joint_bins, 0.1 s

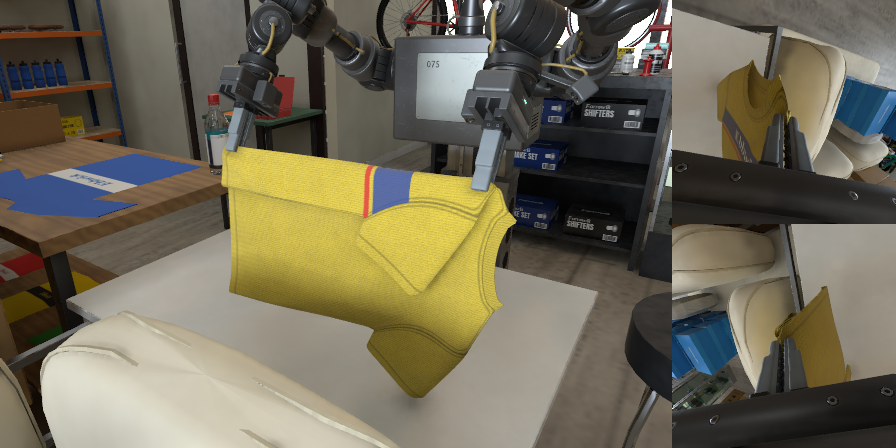R joints 116 6 -114 53 -68 10 51, 762 -152 381, 50 -1 -86, -86 3 -50, 4. L joints 116 18 -119 52 -63 15 37, 779 281 382, 50 -2 -86, 86 -3 50, 4. Torso joints 727. Base. Camera 1351 452 560, -77 -52 -37, -55 83 -3

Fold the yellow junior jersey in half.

128 129 126 130 130 128 130 12 127 128 128 128 129 127 128 5 128 128 128 128
